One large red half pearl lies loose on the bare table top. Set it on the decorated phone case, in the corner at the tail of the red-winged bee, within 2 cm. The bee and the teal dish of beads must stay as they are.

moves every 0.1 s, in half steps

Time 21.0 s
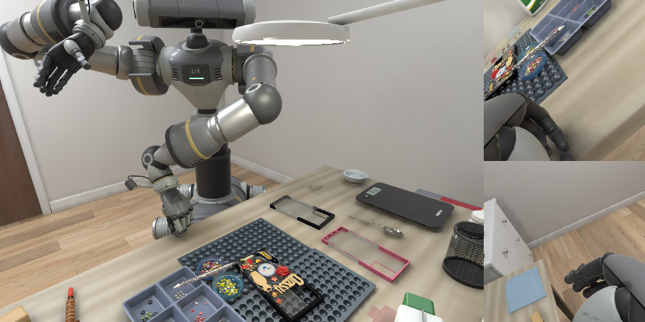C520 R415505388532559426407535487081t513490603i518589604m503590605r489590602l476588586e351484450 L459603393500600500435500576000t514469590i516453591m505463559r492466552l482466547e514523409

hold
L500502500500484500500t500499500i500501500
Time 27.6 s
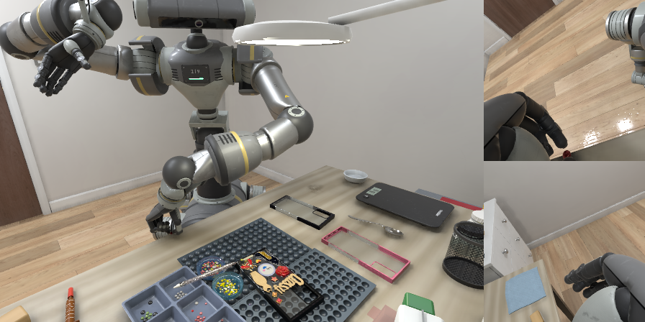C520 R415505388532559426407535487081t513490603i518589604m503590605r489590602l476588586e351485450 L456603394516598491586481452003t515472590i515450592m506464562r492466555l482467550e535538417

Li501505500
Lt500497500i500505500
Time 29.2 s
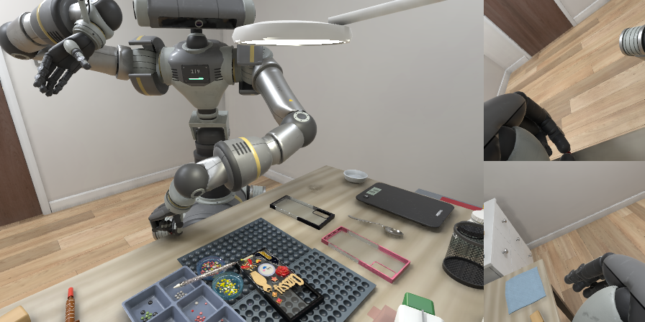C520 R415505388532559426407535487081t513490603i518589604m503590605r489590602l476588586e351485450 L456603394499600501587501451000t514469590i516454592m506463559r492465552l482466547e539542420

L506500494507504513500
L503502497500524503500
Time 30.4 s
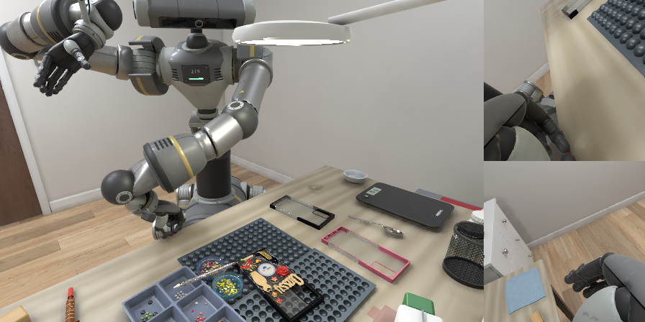C520 R415505388532559426407535487081t513490603i518589604m503590605r489590602l476588586e351485450 L457603393502600503429504429000t515470590i516455591m506463559r492465552l482466547e500533413

L501502499499618499500e501496499
L501502499500618500500e517494495
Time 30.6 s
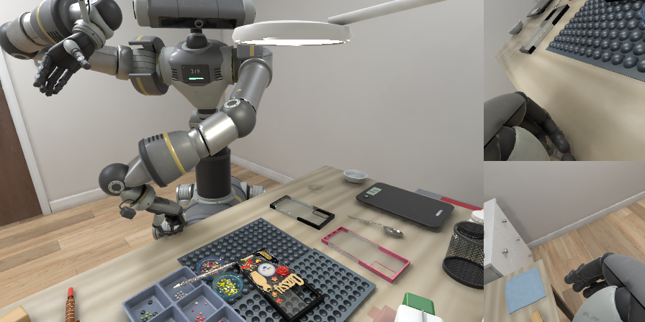C520 R415505388532559426407535487081t513490603i518589604m503590605r489590602l476588586e351485450 L457603393503600501406503466000t515470590i516455592m506463559r492465552l482466547e499533413

L499502499500618500500
L499502499500618500500
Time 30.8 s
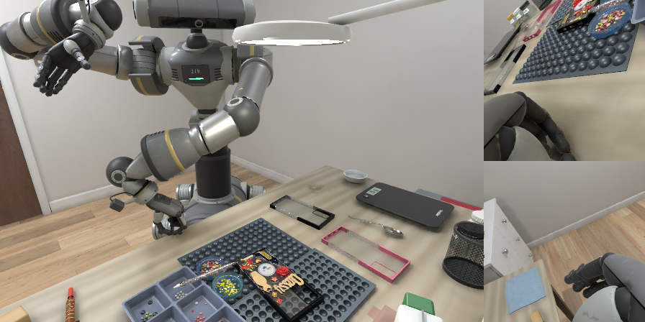C520 R415505388532559426407535487081t513490603i518589604m503590605r489590602l476588586e351485450 L457603393503600500400503509000t515470590i516455592m506463559r492465552l482466547e502531412

L500502500500614500500
L500502500500596500500
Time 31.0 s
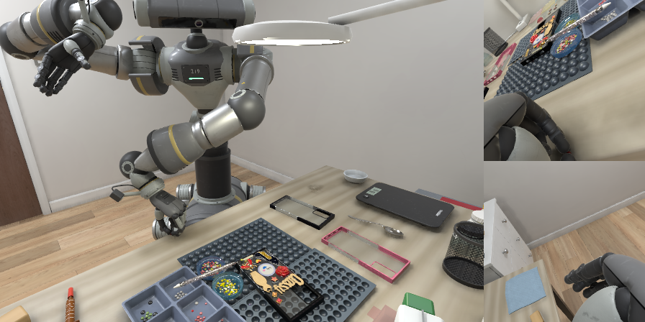C520 R415505388532559426407535487081t513490603i518589604m503590605r489590602l476588586e351484450 L457603393503600498413504549000t515470590i516455592m506463559r492465552l482466547e506526410

L499502501500572500500
L499502501500540500500
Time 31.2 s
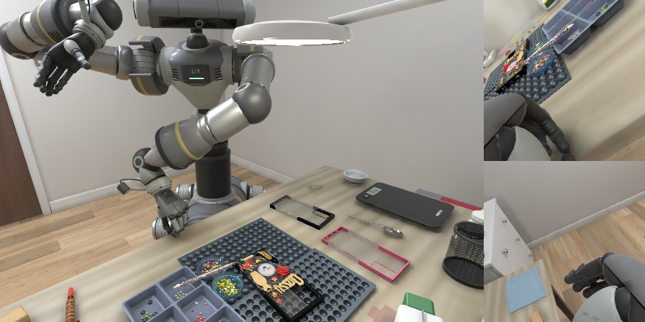C520 R415505388532559426407535487081t513490603i518589604m503590605r489590602l476588586e351485450 L457603393503600497430504572000t515470590i516455592m506463559r492465552l482466547e508522409

L499502501500514500500
L500502500
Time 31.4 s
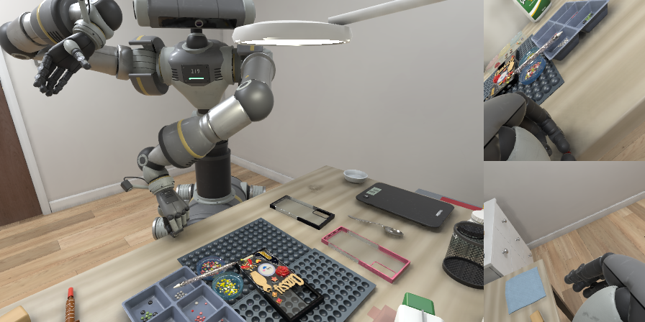C520 R415505388532559426407535487081t513490603i518589604m503590605r489590602l476588586e351485450 L457603393503600497436504576000t515470590i516455592m506463559r492465552l482466547e509521408

hold
hold
L499504501499498499500t499497499m500500499
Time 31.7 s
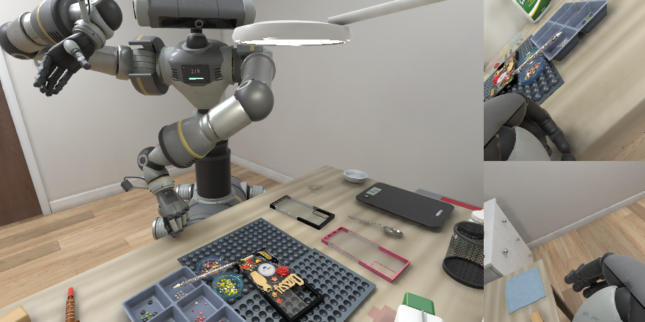C520 R415505388532559426407535487081t513490603i518589604m503590605r489590602l476588586e351485450 L457603393503600497436504576000t515470590i516455592m506463559r492465552l482466547e509521408

L497504503497498497500
L497504506493498493500r500500499l501500499
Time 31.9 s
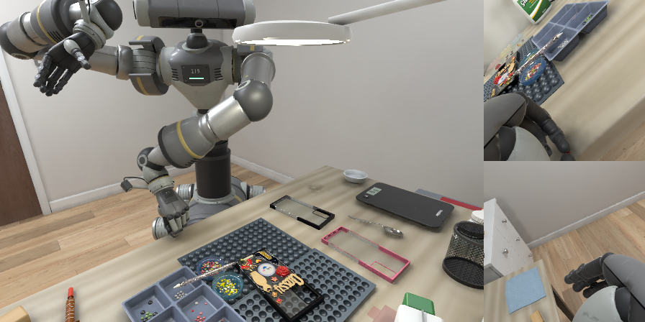C520 R415505388532559426407535487081t513490603i518589604m503590605r489590602l476588586e351484450 L457603393504600496436505576000t514470590i516455592m506463558r492465552l482466547e508521409

L497504506487498490500
L496506504486498489500
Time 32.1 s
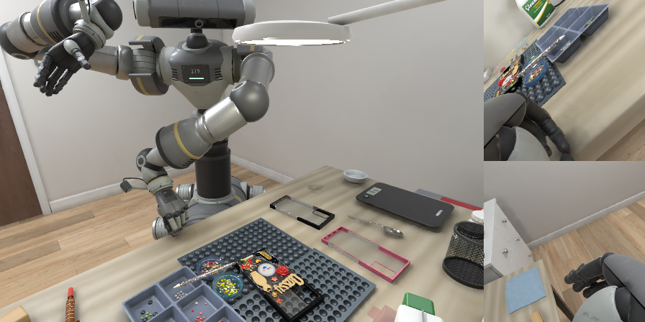C520 R415505388532559426407535487081t513490603i518589604m503590605r489590602l476588586e351484450 L457603393507599492436511576000t514470590i516455591m506463558r492465551l482466546e506522409

L497504503487498490500
L499504501492498494500
